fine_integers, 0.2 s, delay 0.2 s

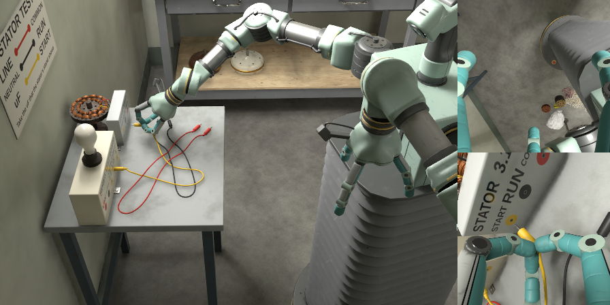R 652 -522 58, 67 -21 -71, -68 22 -70, 2, tips 0 -6 130, 10 4 133, -10 3 133. L 307 228 426, 0 0 -100, 0 -100 0, 142, tips 0 82 147, 71 -41 147, -71 -41 147. Base. Camera 737 810 1160, -20 -70 -69, -96 29 -2
65157,-52202,5820,-15007,20667,-8437,233,0,-599,13003,1018,396,13278,-1005,334,13274,30673,22827,42603,-31415,-2,26,14210,0,8201,14657,7109,-4105,14652,-7109,-4104,14653,0,0,0

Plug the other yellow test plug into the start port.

67113,-52289,4889,-15574,20952,-7687,0,0,-508,12995,219,96,12778,-203,156,12780,30692,22830,42595,-31415,-4,30,14210,0,8202,14656,7110,-4105,14652,-7109,-4104,14653,8,-4,1
